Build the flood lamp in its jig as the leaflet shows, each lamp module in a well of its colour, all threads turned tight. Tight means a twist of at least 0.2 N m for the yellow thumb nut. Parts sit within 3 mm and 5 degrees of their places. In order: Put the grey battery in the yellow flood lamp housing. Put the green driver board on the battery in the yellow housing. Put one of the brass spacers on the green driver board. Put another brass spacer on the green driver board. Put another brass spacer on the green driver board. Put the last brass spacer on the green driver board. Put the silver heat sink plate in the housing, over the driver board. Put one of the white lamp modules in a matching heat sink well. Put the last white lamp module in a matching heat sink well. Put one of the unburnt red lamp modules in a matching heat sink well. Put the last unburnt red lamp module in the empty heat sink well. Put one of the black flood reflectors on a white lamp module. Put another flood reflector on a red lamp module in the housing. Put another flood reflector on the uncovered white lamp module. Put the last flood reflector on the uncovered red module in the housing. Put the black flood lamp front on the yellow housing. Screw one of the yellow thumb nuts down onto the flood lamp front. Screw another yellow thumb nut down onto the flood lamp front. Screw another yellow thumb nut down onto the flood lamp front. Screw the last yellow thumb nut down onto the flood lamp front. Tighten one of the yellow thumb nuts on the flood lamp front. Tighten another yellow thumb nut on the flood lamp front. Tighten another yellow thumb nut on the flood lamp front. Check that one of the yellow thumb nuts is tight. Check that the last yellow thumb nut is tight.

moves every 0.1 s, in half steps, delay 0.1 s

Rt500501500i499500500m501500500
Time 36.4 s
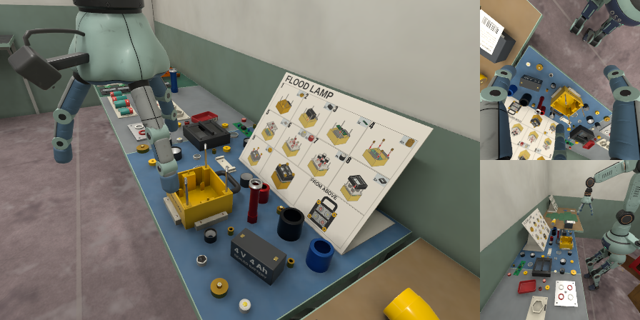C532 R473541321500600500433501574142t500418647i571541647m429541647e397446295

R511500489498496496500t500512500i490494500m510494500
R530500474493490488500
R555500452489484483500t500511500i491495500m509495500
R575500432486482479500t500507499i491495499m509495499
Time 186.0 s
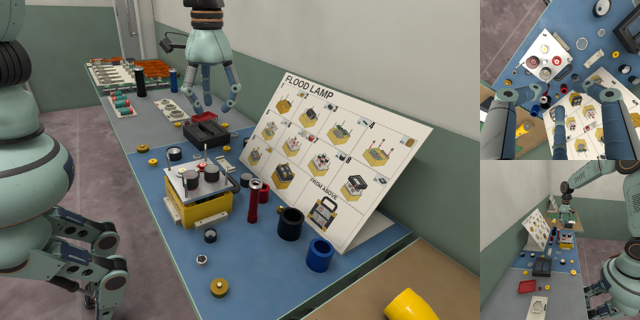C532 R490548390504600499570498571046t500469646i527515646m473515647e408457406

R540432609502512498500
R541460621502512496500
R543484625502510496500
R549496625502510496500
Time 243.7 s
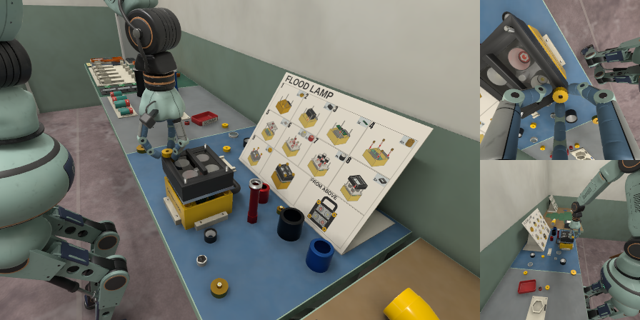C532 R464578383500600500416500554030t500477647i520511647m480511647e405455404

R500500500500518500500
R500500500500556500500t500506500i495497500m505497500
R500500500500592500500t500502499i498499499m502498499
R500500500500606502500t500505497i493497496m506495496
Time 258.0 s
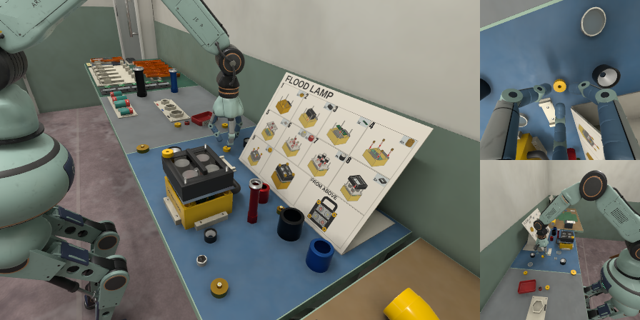C532 R497602444500600500597500475033t500476646i522512646m478513646e433482428

R498534500498500500500
R498538500
R500528500
R500516500
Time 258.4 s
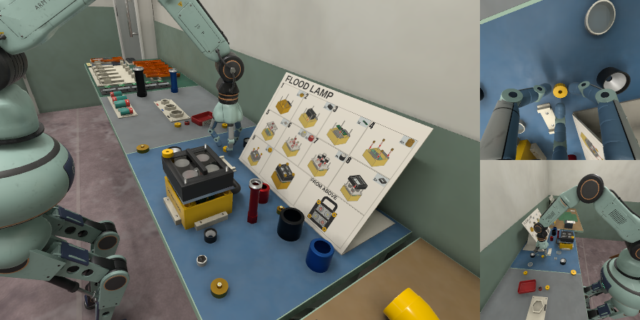C532 R496607444500600500597500475033t500476646i522512646m478513646e435485429

hold
hold
hold
Rt500509500i492496500m508495500
Rt500502500i496498499m504497499
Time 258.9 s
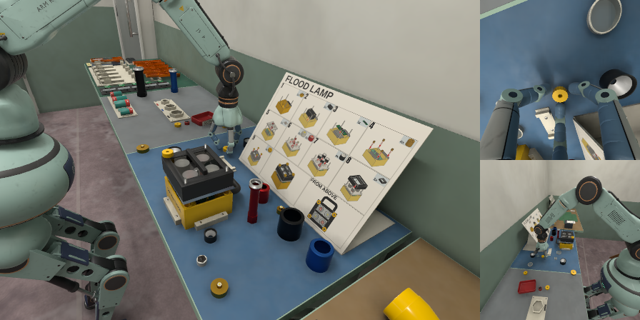C532 R497609444500600500597500475033t500476646i522512646m479513646e436486429

Rt500502500i497499500m503498500
Rt500504500i496498500m504497500
Rt500504501i497499501m503498501
Rm504498500
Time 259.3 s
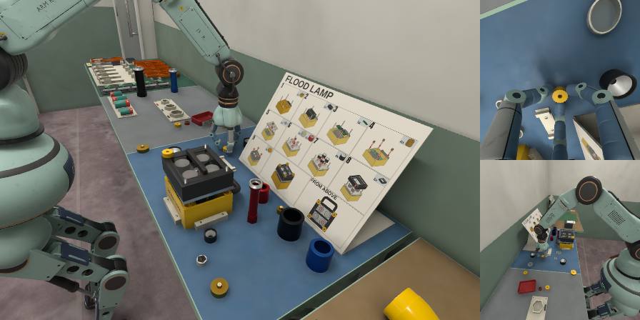C532 R496609444500600500597500475023t500481646i517510646m483509647e436486429

Rt500502499i496498498m504498498
Rt500507496i490494494m511494494
R500488498t500511494i485491491m515491491
R502466496500496500500t500511494
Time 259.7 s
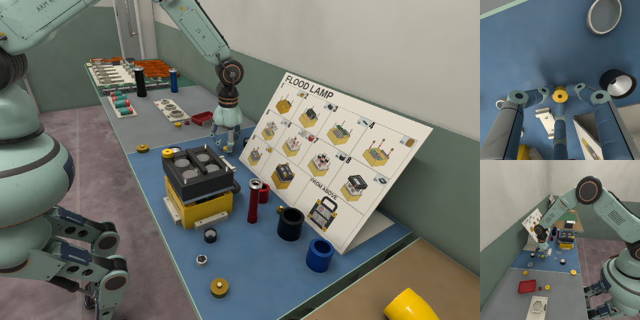C532 R496609444500600500597500475020t500482646i516509646m485509647e436486429

R501448484500476500500t500511494i485492492m515491491
R502438466500446500500
R503436454500424500500
R502438452500414502500
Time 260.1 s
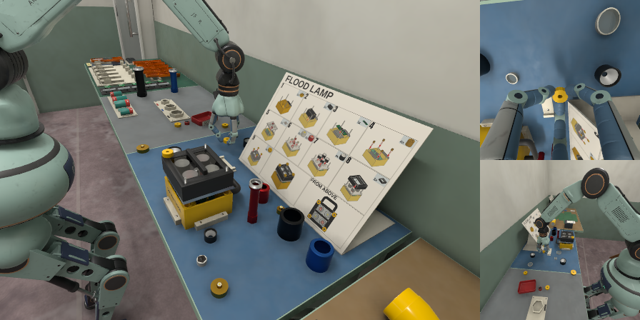C532 R497597439501600500600499503019t500483646i515509646m485509646e432480426

R502440452500410502500
R504438450500406500500
R502440450500404500500
R502442448498400500500
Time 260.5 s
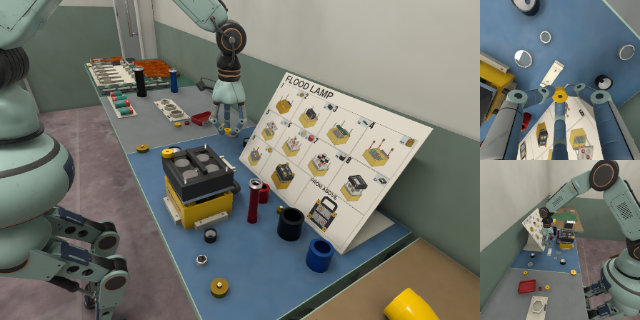C532 R497584428500600500575500566019t500483646i515509646m485509646e427472420

R504444444498398500500
R504448442500398500500
R503456436500398500500
R503466432498404500500
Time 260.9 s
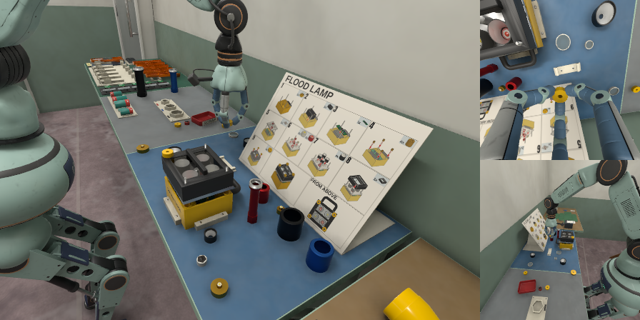C532 R498572415500600500508500600019t500483646i515509646m485509646e422467415

R505478427498408500500
R504490423500412502500
R506498421500420500500
R504502417498428500500
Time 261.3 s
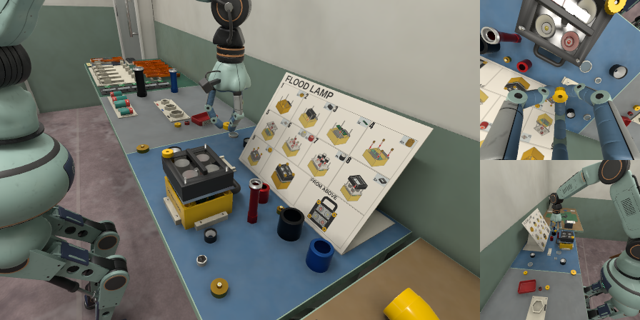C532 R498568399500600500444500583019t500483646i515509646m485509646e421466409

R504506415498450500500
R505508409500478500500
R506506413
R503506430
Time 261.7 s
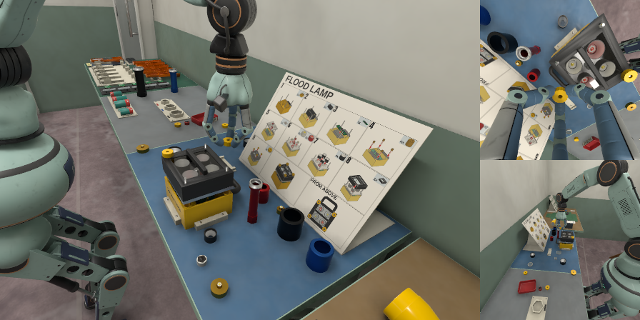C532 R499569379500600500422500563019t500483646i515509646m485509646e424468401

R503502454
R501502480
hold
hold
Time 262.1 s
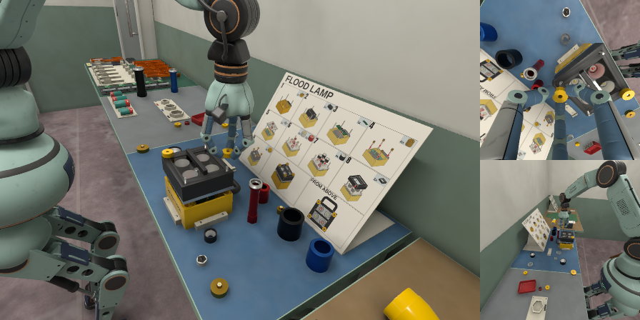C532 R499569371500600500422500563019t500483646i515509646m485509646e425469396

hold
hold
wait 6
R498514502
R498526502
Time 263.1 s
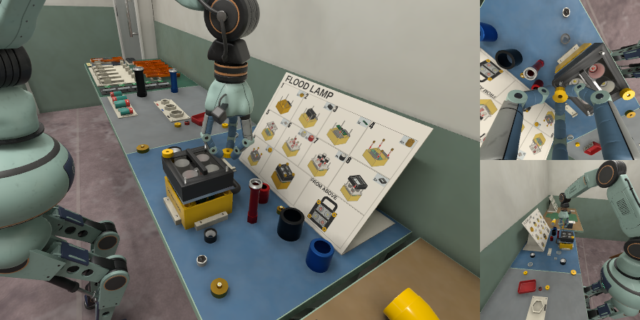C532 R499569371500600499422500563019t500483646i515509646m485509646e425469396

R498528500
R500524500
R500518500
R500514500
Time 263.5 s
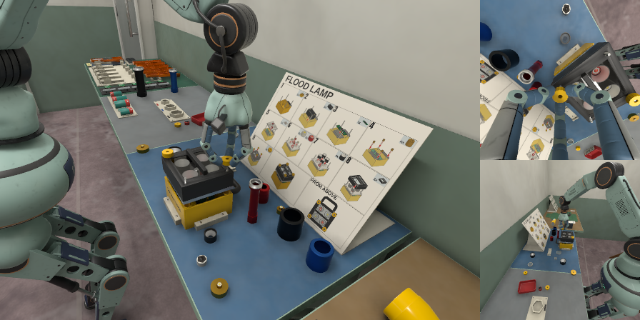C532 R499575371500600499422500563019t500483646i515509646m485509646e427471396

R500512500
R500512500
Ri485491491m514491492
R500502500
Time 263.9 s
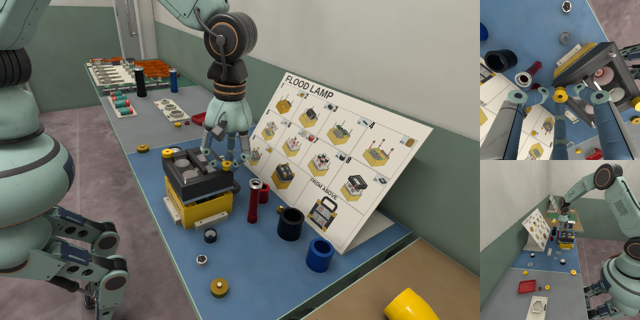C532 R499578371500600499422500563019t500483646i516509646m485509646e428472396

hold
hold
R500502500500544500500
R500502500500590500500
R502502500500608500500
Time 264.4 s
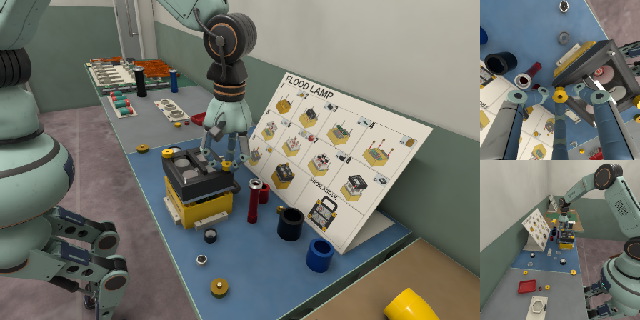C532 R499578371500600499431500572019t500482646i516508646m485508646e428472396

R502502500500608500500
R500502500500610500500
R500502500500610500500
R500502500500608500500
